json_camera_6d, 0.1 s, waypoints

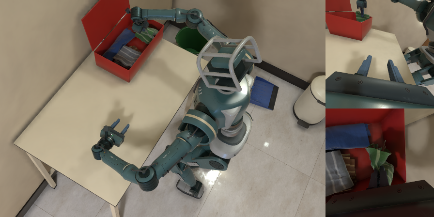R -111 -460 2088, 12 15 98, 47 -88 7, 3. L -201 78 1821, 45 -59 67, 87 47 -17, 45. Base. Camera 1758, 7 -47 -88
{"right": {"position": [-0.111, -0.460, 2.088], "rotation": [-0.875, -0.451, 0.174, 0.468, -0.881, 0.073], "gripper": 0.003}, "left": {"position": [-0.201, 0.078, 1.821], "rotation": [0.213, -0.659, -0.721, 0.866, 0.469, -0.172], "gripper": 0.045}, "base": [0.000, 0.000, 0.000]}

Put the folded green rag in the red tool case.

{"right": {"position": [-0.123, -0.436, 2.095], "rotation": [-0.875, -0.451, 0.178, 0.469, -0.879, 0.079], "gripper": 0.001}, "left": {"position": [-0.201, 0.078, 1.821], "rotation": [0.213, -0.659, -0.721, 0.866, 0.469, -0.172], "gripper": 0.045}, "base": [0.000, 0.000, 0.000]}
